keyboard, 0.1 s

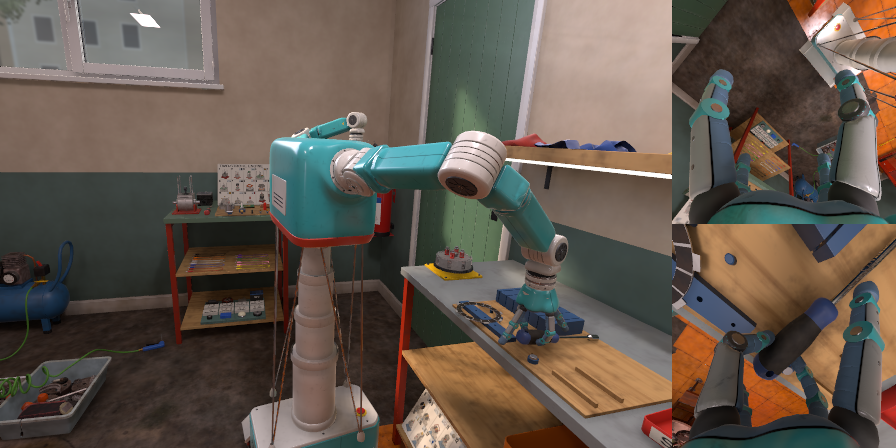R 466 437 737, 6 100 2, 25 0 -97, 28, tips 0 -23 123, 87 0 116, 0 19 123, -83 0 119. L 88 152 1601, 0 100 0, 36 0 -93, 126, tips 0 73 123, 73 0 123, 0 -73 123, -73 0 123. Base. Camera 482, 1 24 97, 100 -3 0

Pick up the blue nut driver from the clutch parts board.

R> d3 r11 w1 l2 x15 index -1 0 1
